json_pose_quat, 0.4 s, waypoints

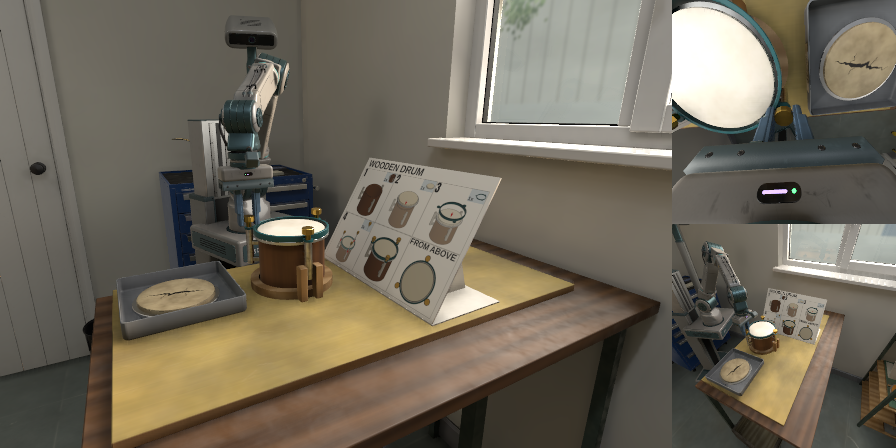R 451 -286 1027, 0 0 -100, -36 -93 0, 24. Base. Camera 1157 -791 1252, -63 72 -27, 75 66 0
{"arm": {"position": [0.451, -0.286, 1.027], "rotation": [0.002, -0.983, 0.181, 0.001], "gripper": 0.024}, "base": [0.000, 0.000, 0.000]}

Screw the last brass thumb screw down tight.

{"arm": {"rotation": [0.001, -0.976, 0.218, 0.000], "gripper": 0.013}}
